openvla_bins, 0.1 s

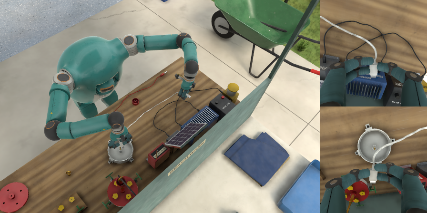R -200 191 1434, -3 57 82, 81 -47 35, 9, tips 0 -15 129, 12 9 130, -12 13 131. L 145 -66 1629, -7 57 82, 60 -63 49, 8, tips 0 15 129, 12 -8 130, -12 -13 131. Base. Camera 1459, 5 -56 -83

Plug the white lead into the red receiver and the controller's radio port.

143 128 139 128 122 119 0 128 128 128 128 128 128 128 128 128 132 136 132 128 133 137 0 128 128 128 128 128 128 128 128 128 128 128 128
